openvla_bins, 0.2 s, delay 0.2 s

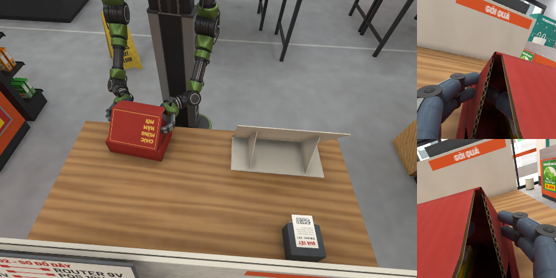R -417 -88 1090, -9 83 -56, -98 2 19, 31, tips 0 -24 145, 12 23 146, -12 26 147. L -217 -50 1064, -30 79 -54, -94 -35 1, 0, tips 0 -3 141, 12 -17 146, -12 -22 146. Base. Camera 955, 2 -61 -80

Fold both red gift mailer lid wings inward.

117 113 136 127 113 107 57 128 128 128 128 128 128 128 127 128 128 128 128 128 128 128 0 128 128 128 128 128 128 128 128 128 128 128 128
